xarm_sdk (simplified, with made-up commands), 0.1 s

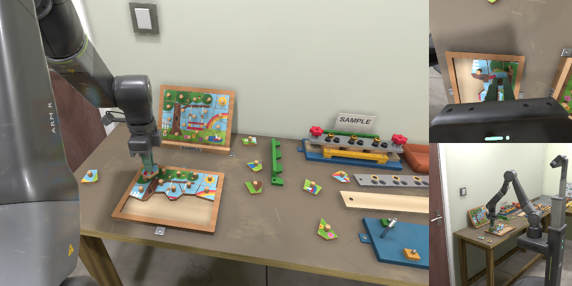R 501 72 870, 0 0 -100, 99 15 0, 11. Base. Camera 27 -186 1331, 79 12 -60, 16 -99 2
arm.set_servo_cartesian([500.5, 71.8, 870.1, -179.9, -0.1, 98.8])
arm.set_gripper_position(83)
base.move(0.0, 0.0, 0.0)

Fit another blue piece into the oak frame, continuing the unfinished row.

arm.set_servo_cartesian([488.1, 63.3, 870.4, -179.9, -0.1, 108.3])
arm.set_gripper_position(0)
base.move(-0.1, -0.2, 0.0)
